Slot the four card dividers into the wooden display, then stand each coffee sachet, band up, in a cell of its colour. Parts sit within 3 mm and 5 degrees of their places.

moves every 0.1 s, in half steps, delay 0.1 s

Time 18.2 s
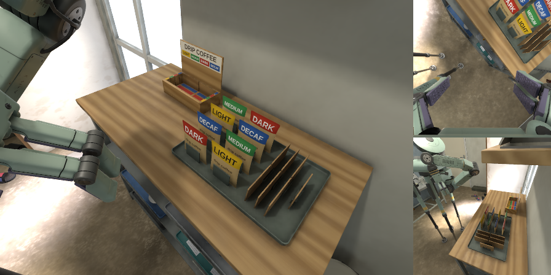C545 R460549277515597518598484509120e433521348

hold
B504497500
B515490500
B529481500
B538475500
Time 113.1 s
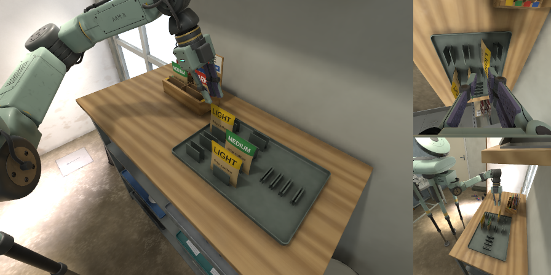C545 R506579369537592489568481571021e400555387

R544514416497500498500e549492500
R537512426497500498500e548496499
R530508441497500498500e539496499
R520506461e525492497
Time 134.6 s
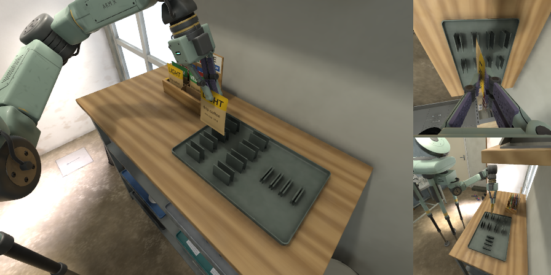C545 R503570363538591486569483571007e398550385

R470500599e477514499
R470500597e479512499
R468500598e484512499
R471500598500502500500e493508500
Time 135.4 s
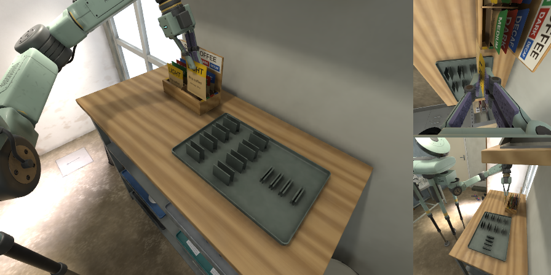C545 R490570405538591484569483570007e392556386

R485518557e506498502
R492520535
R499518516
R501510506
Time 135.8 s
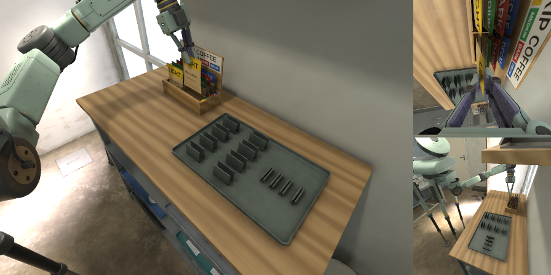C545 R486573418538591485569483570007e393557386

hold
hold
hold
hold
R500518500503500499500
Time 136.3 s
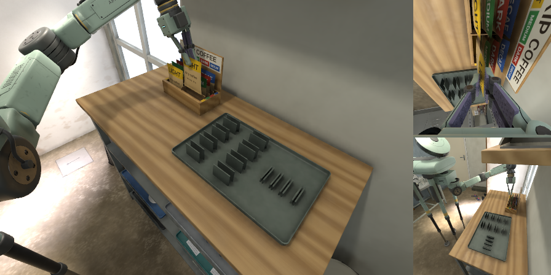C545 R486574419538591485569483570007e393557386

R500536500
R502550501501500498500
R501554503
R500554500e486530500
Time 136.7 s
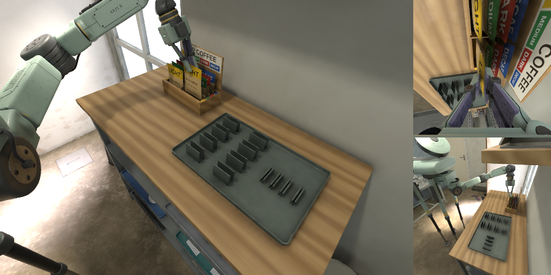C545 R487582419538591486569482570007e392562386

R500548500e487522499
R498534499
R500522500
R500508500
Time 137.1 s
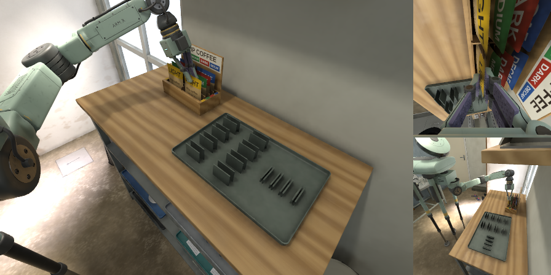C545 R486591419539591486569481570007e389567386

R500502500500500500505
hold
hold
hold
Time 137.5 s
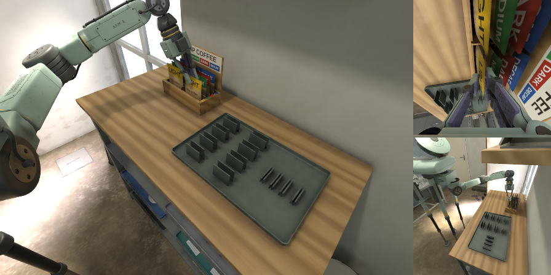C545 R487592419539591486569481570013e389568386

R500498500
R498484499
R496466495
R495442490503500502500
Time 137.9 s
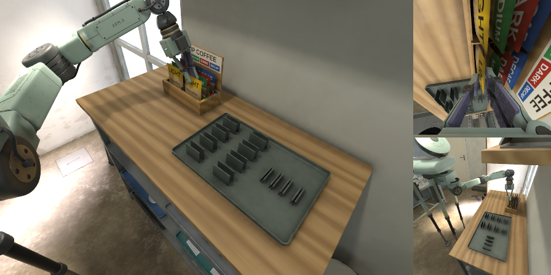C545 R486590419539591486569481570013e389567386

R494424484507500504540e505446496
R494434472514498511540
R496456462522494518540
R498478458524492522540
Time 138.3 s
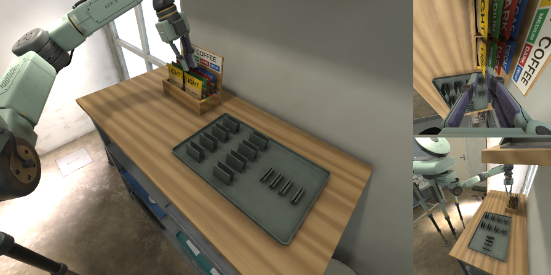C545 R485576414533594494569480569020e389558385

R498492458526492523536
R500498460524494522500e509448489
R500500460526494523500
R500498460526492523500
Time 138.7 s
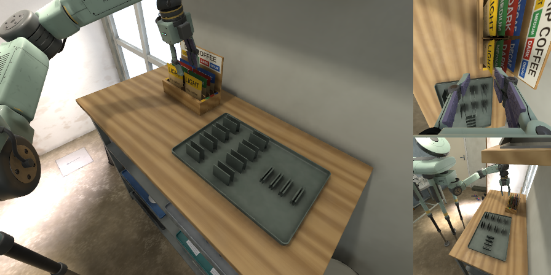C545 R485574405517598514569479569054e390547383

R500500460524492522500
R500498460525492520500
R499498461525494520500
R500498467520494517500
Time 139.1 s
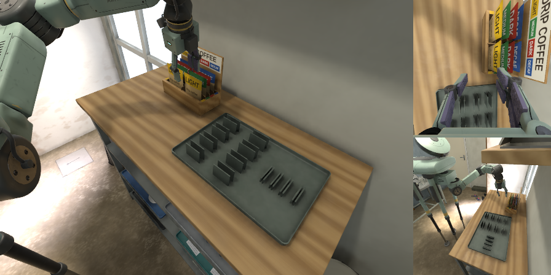C545 R484574397500594533568476569060e395537381

R500498474515494514500e529466488
R502500482508496510500e521474490
R499500490506498506500e513486494
R500500496
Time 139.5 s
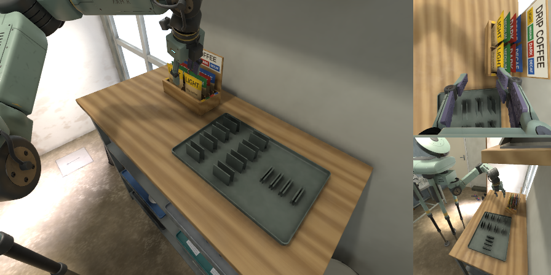C545 R485574392490590542568476569059e401530378

hold
hold
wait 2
R494504517497500501460
R485508538496502500460
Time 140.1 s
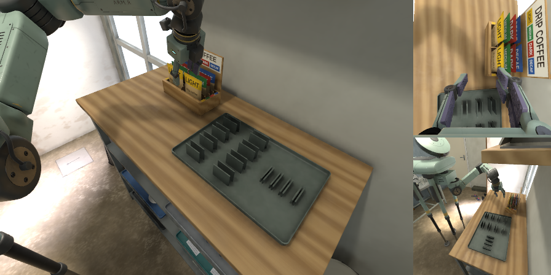C545 R485574391489590543568475569059e402529378

R477512563494502498460
R471516583494502498460e465524506
R466520595492502497500e465526506
R467520597492502497500e470528507
